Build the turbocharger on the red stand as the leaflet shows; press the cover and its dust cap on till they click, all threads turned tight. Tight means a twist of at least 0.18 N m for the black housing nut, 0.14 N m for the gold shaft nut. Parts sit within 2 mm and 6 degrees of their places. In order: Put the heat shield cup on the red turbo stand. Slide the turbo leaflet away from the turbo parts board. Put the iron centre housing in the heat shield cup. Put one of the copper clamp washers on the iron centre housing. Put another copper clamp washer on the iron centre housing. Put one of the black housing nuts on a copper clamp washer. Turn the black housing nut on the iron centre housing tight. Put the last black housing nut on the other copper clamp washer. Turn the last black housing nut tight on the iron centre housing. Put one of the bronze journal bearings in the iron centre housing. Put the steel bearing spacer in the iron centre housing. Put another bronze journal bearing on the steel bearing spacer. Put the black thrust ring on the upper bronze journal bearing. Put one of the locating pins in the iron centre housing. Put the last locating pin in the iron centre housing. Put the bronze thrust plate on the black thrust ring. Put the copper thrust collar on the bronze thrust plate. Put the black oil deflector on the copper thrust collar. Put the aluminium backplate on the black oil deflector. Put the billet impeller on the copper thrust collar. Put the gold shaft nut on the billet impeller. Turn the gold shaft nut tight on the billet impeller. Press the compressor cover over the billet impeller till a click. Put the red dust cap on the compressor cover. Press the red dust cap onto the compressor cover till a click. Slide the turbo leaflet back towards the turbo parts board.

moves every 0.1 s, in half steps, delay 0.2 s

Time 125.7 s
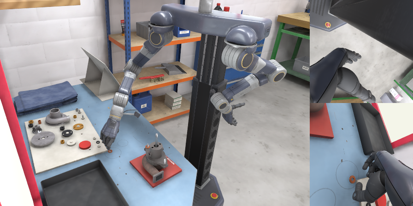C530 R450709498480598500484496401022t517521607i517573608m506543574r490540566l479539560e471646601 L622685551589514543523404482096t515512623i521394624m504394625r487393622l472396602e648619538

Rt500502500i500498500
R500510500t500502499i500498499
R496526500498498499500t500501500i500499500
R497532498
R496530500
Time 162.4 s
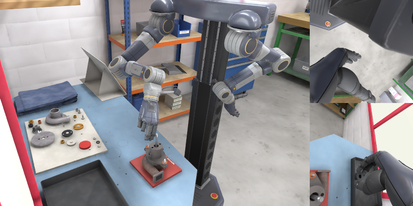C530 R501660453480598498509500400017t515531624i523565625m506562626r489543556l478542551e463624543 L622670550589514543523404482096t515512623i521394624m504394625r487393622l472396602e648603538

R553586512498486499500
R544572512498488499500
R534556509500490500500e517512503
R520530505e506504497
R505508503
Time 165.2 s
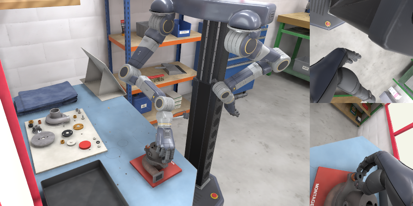C530 R516692460484599497523501403017t514531624i523564625m506562626r489543556l478542551e472634549 L622670551589514543523404482096t515512623i521394624m504394625r487393622l472396602e648603538

hold
R502500501500530500500
R502500501500560500500e550524490
R502500501500570500500
R501500498500570500500t503514496
R501500498499570502500
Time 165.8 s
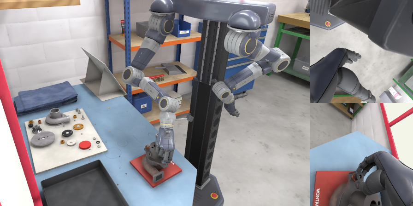C530 R517692460484599502494501400017t513531624i523564625m506562626r489543556l478542551e480637547 L622670551589514543523404482096t515512623i521394624m504394625r487393622l472396602e648603538

R500500500499572502500e544490445
R500500500500572500500
R501500498500570500500
R501500498500570500500
R501500498500570500500
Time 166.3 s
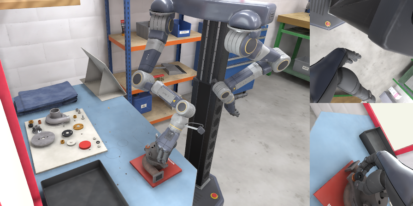C530 R517692459488599511432500426017t514531624i523564625m506562626r489543556l478542551e493635534 L622670551589514543523404482096t515512623i521394624m504394625r487393622l472396602e648603538

R499500497500568500500
R499500497500568500500
R499500497500570500500
R499500497501566498500
R501500498499540497500t504515496
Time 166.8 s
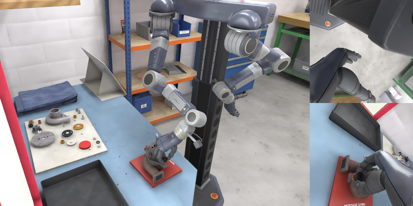C530 R517692459497599516401500484017t513531624i523564625m506562626r489543556l478542551e508627520 L622670551589514543523404482096t515512623i521394624m504394625r487393622l472396602e648603538

hold
R500500500498502499500
hold
R501500498
Rt502510497i499494498m500494498
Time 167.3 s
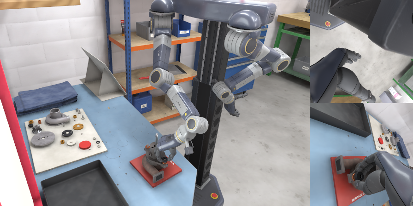C530 R517692459502599517400500510017t515532624i523565625m506563626r489543556l478542551e512624517 L622670551589514543523404482096t515512623i521394624m504394625r487393622l472396602e648603538

R501500498500494500500t501503499i500498499m500498499
R501500498500486500500t500499500i500501500m500501500
R501500498500462500500t500498500i500502500m500502500e468520519
R501500498500434500500t500496500i500503500m500503500
R502500501500410500500
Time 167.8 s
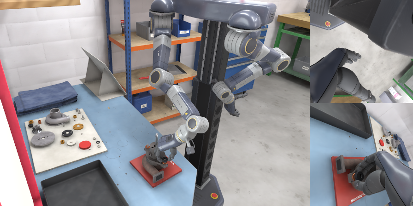C530 R517692459499599517400499496021t514530624i523567625m506565626r489543556l478542551e509626519 L622670550589514543523404482096t515512623i521394624m504394625r487393622l472396602e648603538

R501500503502396501500i500501500
R500502507501390503500t500498500i500498500m500502499r500499502l500499501e422534575
R500500507501390503500m500501499r500500503
R501500505502390501500m500501500r500500503l500499501e428520583
R501500505502392501500r500500504l501498505
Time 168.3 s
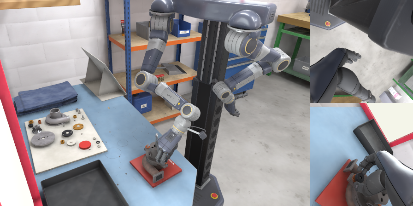C530 R517693459483598510447499415026t515526624i523567625m506568625r490542558l478541551e489636537 L622670551589513543523404482096t515512623i521394624m504394625r487393622l472396602e648603538

R500500504500404500500i500501500m501500500l500500504e434494554
R498498503500422500500r501497504l501499503
R495500501500456500500r500498504l500500502
hold
Rr500500502l500500502
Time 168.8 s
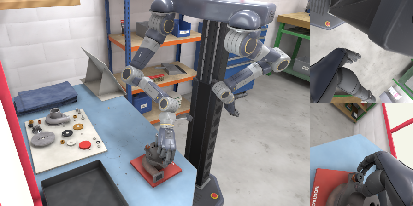C530 R517692459480598495522499402027t515526624i523567625m507568625r490540563l478540556e474635550 L622670551589514543523404482096t515512623i521394624m504394625r487393622l472396602e648603538

Rr500500502
R499498502500500500500r500500501l501500502
hold
R499500502500502500500t500504500i500497500m500495500
R499500502500506500500
R500500500500522500500i500497500
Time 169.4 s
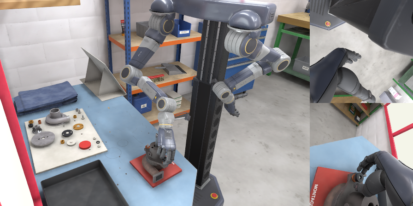C530 R517692459481598495523500403027t515526624i523568625m507568625r490540566l479540559e473635550 L622670551589514543523404482096t515512623i521394624m504394625r487393622l472396602e648603538

R501498498500552500500t501503499i500501500m500499499e540516484
R501500498500578500500t502513496i499496499m499496498r500500498l500500499
R501500498500598500500t503522492i499492497m499492496r500500497l500500497e565502441
R501498498500608500500t504525491i499489497m499490496r500500497l501500497
R499498495499610502500r500500497
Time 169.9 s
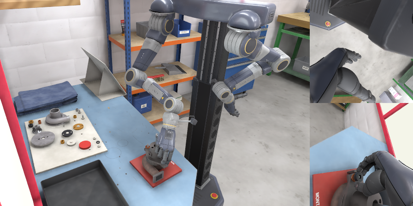C530 R516693459481598505477500403018t514530624i523564625m506562624r490540565l478540558e485637543 L622670551589514543523404482096t515512623i521394624m504394625r487393622l472396602e648603538

R497496494499610502500t504524491i498489496m500490496r500500497l501501498
R496496495500612500500t505523492i498491497m500492497l500500498e578452414
R496496495500604500500t505521493i499492498m500493498r500500497l500500498
R495496497500590500500t505519494i499494499m500495498l500500498
R497496498500564500500t505517495i500495499r500501497l500501498
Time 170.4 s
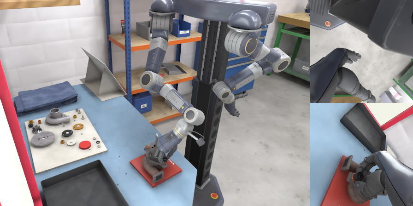C530 R516693459495598519404500471016t512531624i523563624m506560624r490540561l479540554e506628521 L622670551589514543523404482096t515512623i521394624m504394625r487393622l472396602e648603538

R497496498500530500500t505514496i499496499m500497498l500501498
Rt505511497i500497499m500497499r500501498
Rt505509498i500498499m500498499r500501498l500501499
Rl500501499
R497496498499498502500t502505499i500499500m500499500r500501500
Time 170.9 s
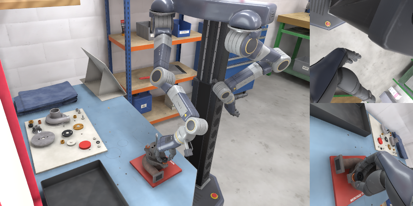C530 R517693460502598520400500509017t513530624i523564625m506561624r490541557l478541552e512622516 L622670551589514543523404482096t515512623i521394624m504394625r487393622l472396602e648603538

R497498498500494500500t499500500i499500500m500499500r500499501l500499501
R497498498498476499500t499499500i500501500m500501500l500499501
R499498497498448499500t500498500i500503500m500503500
R500498500500422500500i500503500
R502500504500402500500i500501500e427546562
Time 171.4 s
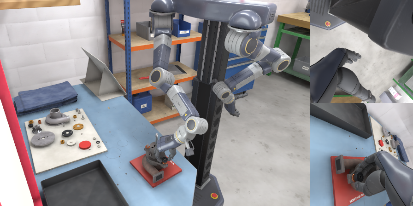C530 R516693459499598520400500495021t512528624i523564625m506562625r490540557l478541552e508626520 L622670550589514543523404482096t515512623i521394624m504394625r487393622l472396602e648603538

R503500506500394500500t500501499
R503500506500390500500
R504500505498390499500t499501499e426528587
R504500505498390499500
R501498505500398500500e436504569
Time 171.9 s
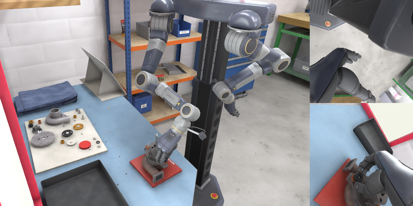C530 R516693459483598511447500415024t513527624i523566625m506565625r490540557l478541552e487637540 L622670551589514543523404482096t515512623i521394624m504394625r487393622l472396602e648603538

R500498504500412500500
R499500502500438500500t501499501m500502500r500500502l501499502
R497500501499472497500i500501500
R497500501501494498500l501499502
Rt501500500r500499503l500499504
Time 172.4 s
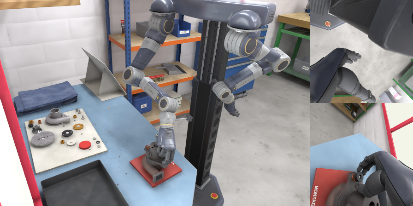C530 R517692459480598495522500402024t513526624i523566625m506566625r490540558l478540553e475636551 L622670551589514543523404482096t515512623i521394624m504394625r487393622l472396602e648603538

Rt501500500m500501500r500500502
Rt501500500r500500502l500500504
Rt501504500i500498500m500497500r500501505l501500503
R500500500500504500500i500497500
R500500500500510500500
